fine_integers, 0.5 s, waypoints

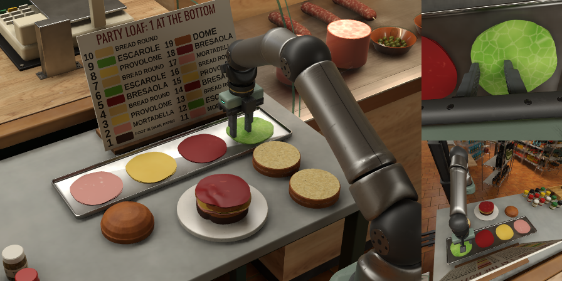R -60 -655 20, 0 0 -100, -100 1 0, 36. Camera 820 605 1070, -43 -69 -58, -84 53 -1
-5998,-65495,2011,22132,-22244,27,3579

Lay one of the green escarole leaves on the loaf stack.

-5997,-65494,1811,22125,-22248,-7,2847
